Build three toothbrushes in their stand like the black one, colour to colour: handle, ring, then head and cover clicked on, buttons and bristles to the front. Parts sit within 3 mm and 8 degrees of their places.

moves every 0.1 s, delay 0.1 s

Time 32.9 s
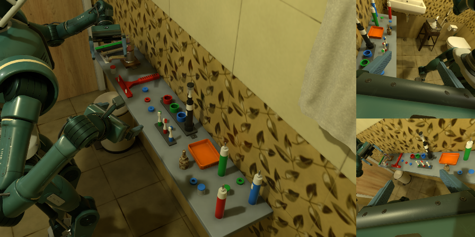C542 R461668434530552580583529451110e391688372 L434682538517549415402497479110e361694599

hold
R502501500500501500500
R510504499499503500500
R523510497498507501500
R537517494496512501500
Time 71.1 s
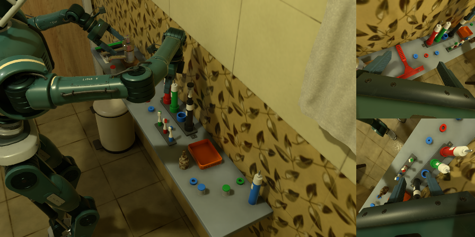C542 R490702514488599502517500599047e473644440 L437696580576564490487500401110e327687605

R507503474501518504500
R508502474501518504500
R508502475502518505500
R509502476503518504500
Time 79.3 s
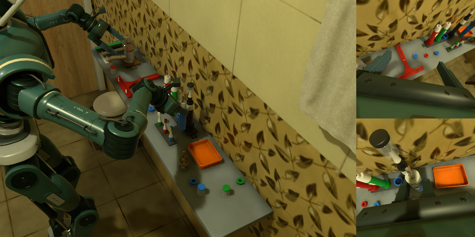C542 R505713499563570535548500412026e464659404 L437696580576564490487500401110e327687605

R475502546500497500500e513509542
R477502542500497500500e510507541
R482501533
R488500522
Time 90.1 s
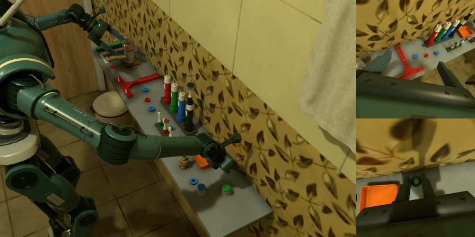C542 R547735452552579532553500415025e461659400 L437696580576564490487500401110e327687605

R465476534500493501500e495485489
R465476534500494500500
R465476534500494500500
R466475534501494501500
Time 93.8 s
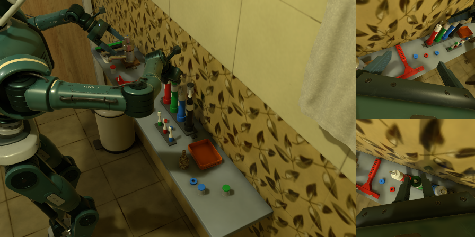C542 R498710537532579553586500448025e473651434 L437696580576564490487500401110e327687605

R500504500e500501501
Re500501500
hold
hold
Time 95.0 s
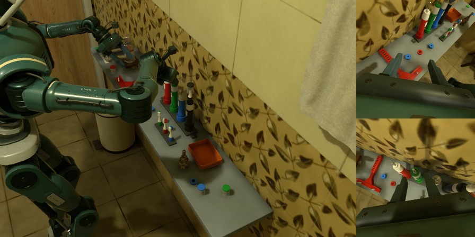C542 R493703528532577555586500449039e472648426 L447712573568565465455500411058e335693602

R484489458507496496500e482498446 L518532486500519500500
R483490457507496496500 L517532487500519500500
R484490460506496497500 L516531488500519500500
R486491464506496497500 L516531488501518500500
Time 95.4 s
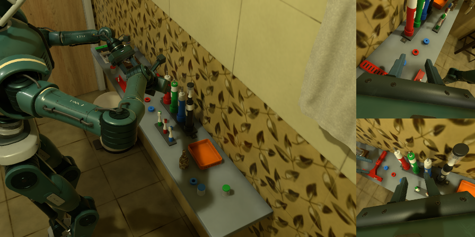C542 R487699512534570563588500453039e464648403 L454725568557564449434499425047e347698598

R490493473505497498500 L516531488501518500500
R493496482503498499500 L515529489500517500500
R497498491 L511522492500513500500
R499500497500500500500 L507515495501508500500
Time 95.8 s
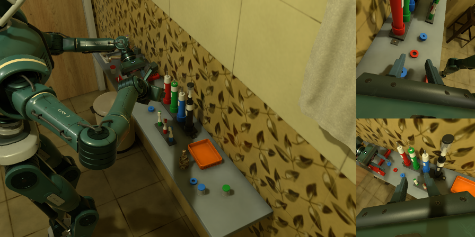C542 R482696499533564569590500457039e453649388 L461739562540564434415499448047e362700592

R500500500 L503507498501504500500
hold
hold
hold
L503503495
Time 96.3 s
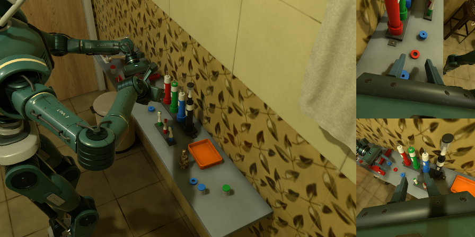C542 R482696499533564569590500457039e453649387 L462741561536564433412500452047e367700590

L507506490
L509509486
L508511486
L506511488
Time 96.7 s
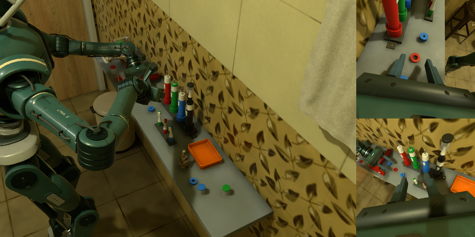C542 R482696499533564569590500457039e453649387 L465743557537564433412500452047e370701587

L505509491
L503505495
L501502498
hold
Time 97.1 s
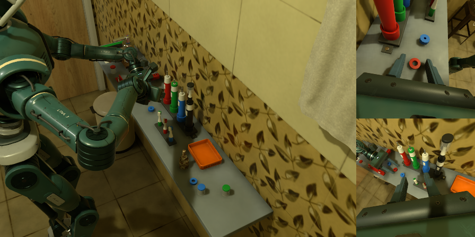C542 R482696499533564569590500457039e453649387 L467747553536564433412500452047e372702585

L500500500500500500460
L500500500500500500460
L500500500500500500460
L500500500500500500462
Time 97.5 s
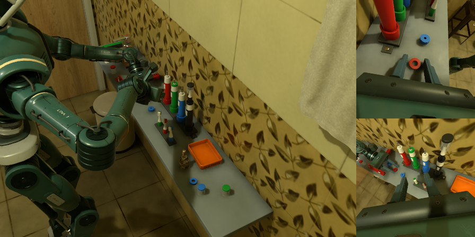C542 R482696499533564569590500457039e453649387 L467747553537564433412500452033e372702584

hold
hold
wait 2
L500491500
L501480500500499500500
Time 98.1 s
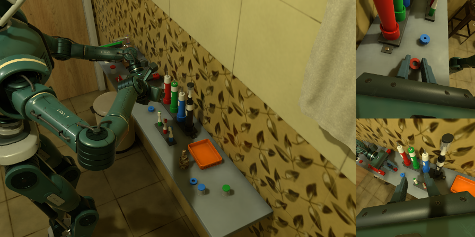C542 R482696499533564569590500457039e453649387 L467747553537564433412500452026e372702584

L504469500500498500500
L507461498500498500500
L511454498500496500500
L513450497499495500500e509488506
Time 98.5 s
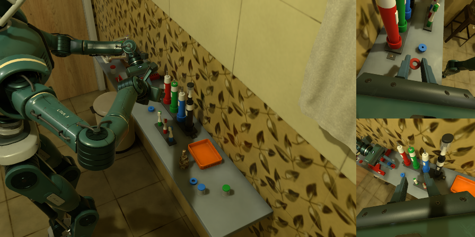C542 R482696499533564569590500457039e453649387 L469735553538565434413500450026e372699588

L514449497499495500500e512487504
L516449496500495499500
L520451495500493499500
L525456494500491500500
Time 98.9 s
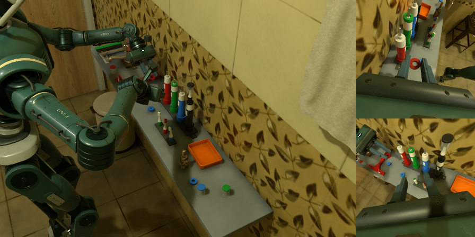C542 R482696499533564569590500457039e453648387 L475713551543564437417500444026e377693591

L533470493500488500500
L538485492500486500500
L532495494500488500500
L522498496500491499500
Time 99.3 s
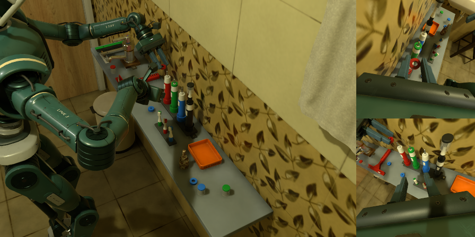C542 R482696499533564569590500457039e453648387 L488700548553565445428500431026e387686588

L511500498
hold
hold
L500501500
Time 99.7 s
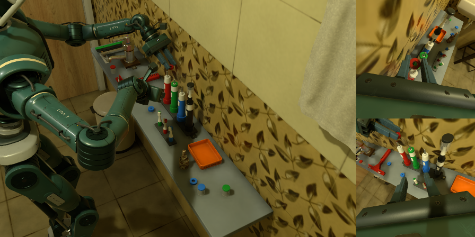C542 R482696499533564569590500457039e453648387 L494699547558564449434500425026e390685585

L499501500
L494504501
L489507503
L491508502
L496509501
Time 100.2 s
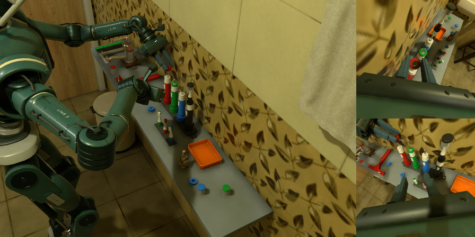C542 R482696499533564569590500457039e453648387 L491701548558564449434500425026e388687586

L499511500
L500512500
L500513500
L500514500
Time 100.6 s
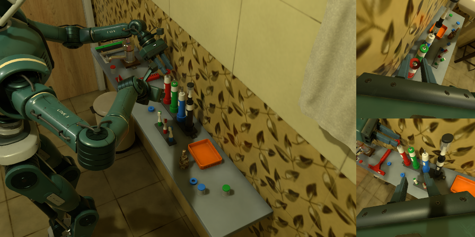C542 R482696499533564569590500457039e453648387 L490706548558564449434500425026e386689586

L500513500
L500510500
hold
L500502500
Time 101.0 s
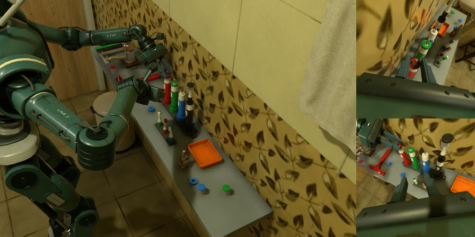C542 R482696499533564569590500457039e453648387 L491711548558564449434500425026e385691586

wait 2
R504504493498498501507 L500502500500499501515
R510509483496496502500 L499501501
R518512471493494502500 L495494504500500500500
R523514462491492503500 L488487510
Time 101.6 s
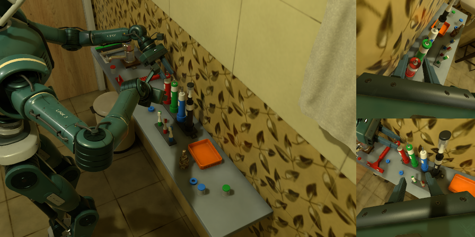C542 R484698495530567568592500460046e451648385 L490711548558564450434500425040e385691586

R525515457490491503500 L479482517500498500500e481501515
R525516455489490503500 L470480521500495500500
R525519455489490503500 L462484524500490500500
R524523457489490503500 L456489525500485500500
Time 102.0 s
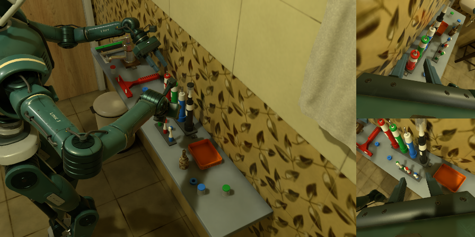C542 R494704477518578560596500472046e446648380 L482704554560564452437500422041e377691592

R523530459489491502500 L454491526500483500500
R521535462490492501500 L454492526500484500500
R520539465491493500500e511502509 L453492526500484500500
R519541468491493500500 L453492526500483500500
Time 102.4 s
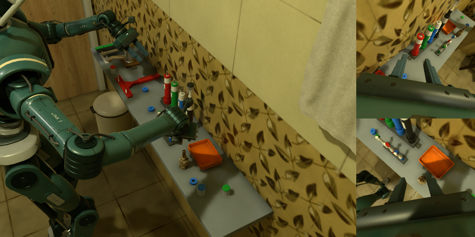C542 R504717459507587549599501485046e447649382 L462700566569564467457501410041e356691602

R518540470492493500500 L455493525499484500500
R515540472492494500500 L458494523499485500500
R512530478494496500500 L468495518500488501500
R508519485496497500500 L479496513500492501500
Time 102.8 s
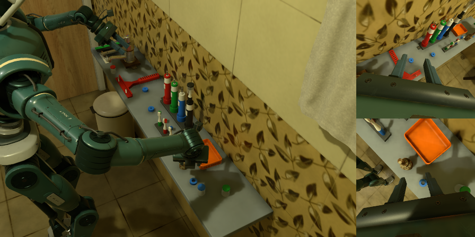C542 R512734446502592539600500495046e453652387 L443697577575564485480500402041e333686607

R505509493 L489498507
L496500502500499500500
R500500500 L500500500
hold
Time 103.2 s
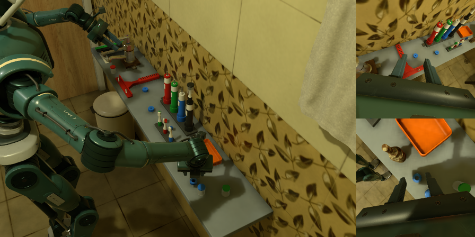C542 R514739442500593536600500498046e455654389 L437696580576564490487500401041e326682608

hold
hold
R501506500
R501513499
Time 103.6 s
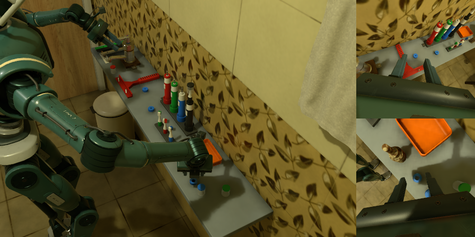C542 R514739442501593536600500498046e455654389 L437696580576564490487500401041e326682608

R500517499
R500518499
R500516499
R500513500
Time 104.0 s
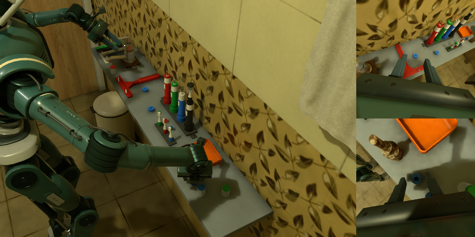C542 R514747442500593536600500498046e456656391 L437696580576564490487500401041e326682608

R500507500
R500502500
hold
R500500500499500500460
R500500500499500500460
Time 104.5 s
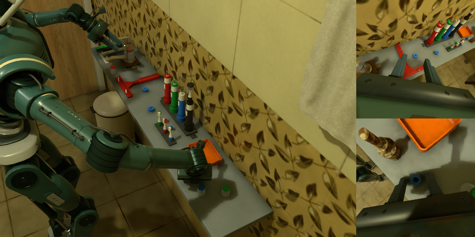C542 R514749442501593536600500498046e457658393 L437696580576564490487500401041e326682608

R500500500500500500460
R500500500500500500463
hold
hold
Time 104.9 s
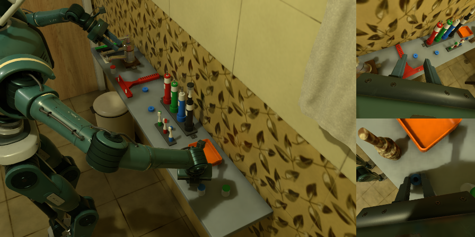C542 R514749442501593536600500498025e457658393 L437696580576564490487500401041e326682608

hold
hold
R500490500
R499479501500501500500
R495468506501505500500
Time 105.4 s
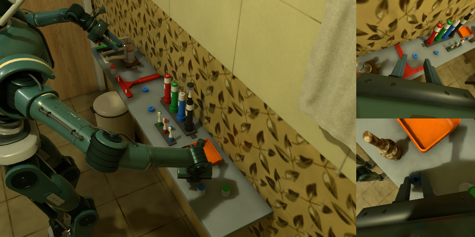C542 R514746442501593536600500498025e456657392 L437696580576564490487500401041e326682608

R491460510501510500500
R488454514500513500500
R487451516500514501500
R486450517500515501500
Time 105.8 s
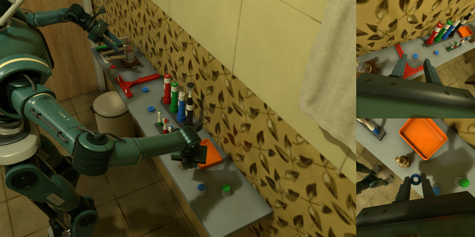C542 R511731446506593535599499485025e451651385 L437696580576564490487500401041e326682608

R485450518500516501500
R486452519500517501500
R487456520501517501500
R488465522501518501500e503491503 Le500501500
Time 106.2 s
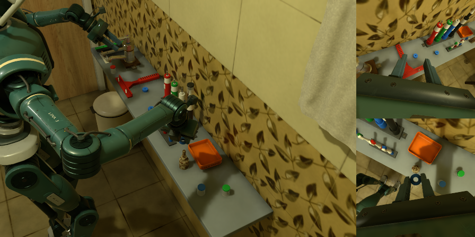C542 R505710453514593533592499462025e446647380 L437696580576564490487500401041e326682608

R490474523500519501500
R493482525500519501500
R494488526500519501500
R494492526500519500500
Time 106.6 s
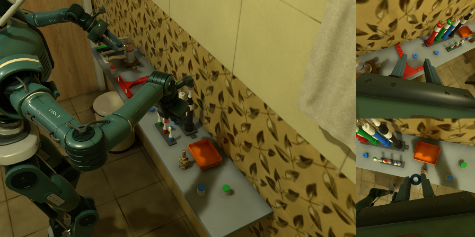C542 R500697464523593527576500435025e449644383 L437696580576564490487500401041e326682608

R495495525500519500500
R496498526500520501500
R496500526500520501500
R496500526500519500500e518489529
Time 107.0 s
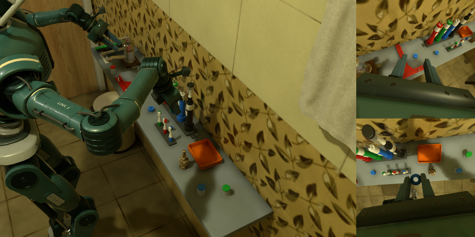C542 R498695476530593519554500416025e457641392 L437696580576564490487500401041e326682608

R495500526500519500500
R496500526500519501500
R497501527500520501500
R498502527500520500500
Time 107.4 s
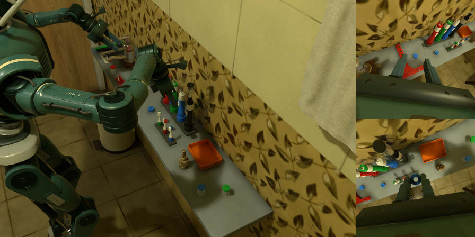C542 R496695487534593510528500404025e464637405 L437696580576564490487500401041e326682608

R499503527500519500500
R500503528500519500500
R501503529500519500500
R502504530500519500500
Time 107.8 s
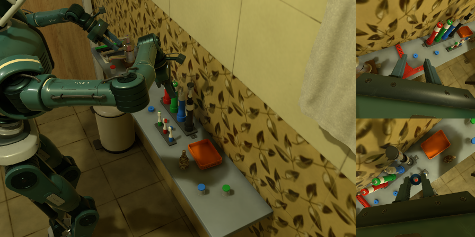C542 R496696499536593500499500400025e470635422 L437696580576564490487500401041e326682608

R503506530500519500500
R506507531500519500500
R507507532500519500500
R507507531500518500500
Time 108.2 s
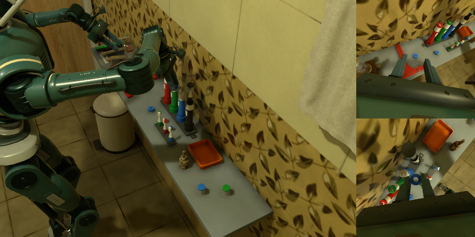C542 R498698513534593489471500404025e472636441 L437696580576564490488500401041e326682608

R508506530500517500500
R507506523500513500500
R504504515500508500500
R502502507500504499500
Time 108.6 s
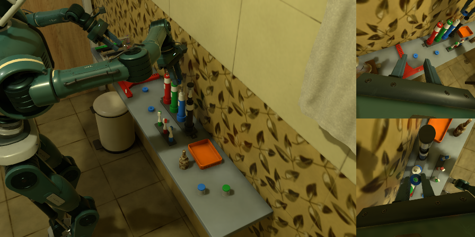C542 R501701524531593482450500413025e470640459 L437696580576564490487500401041e326682608

hold
hold
hold
R505501494
R510502490
